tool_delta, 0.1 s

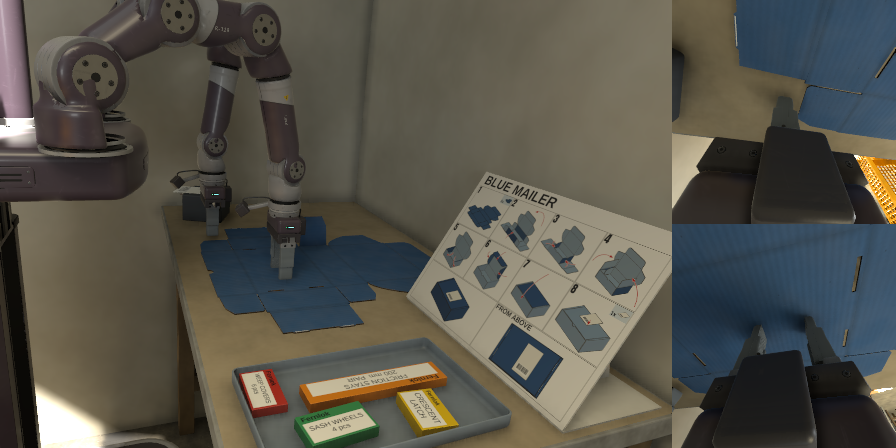R -87 420 1033, 0 100 0, 37 0 -93, 57. L -285 415 1238, 1 100 0, 36 0 -93, 0. Base. Camera 1235, 2 29 96, 100 -8 0

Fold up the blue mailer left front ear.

R500501510500500500500 L500501506500500500501 B500500500
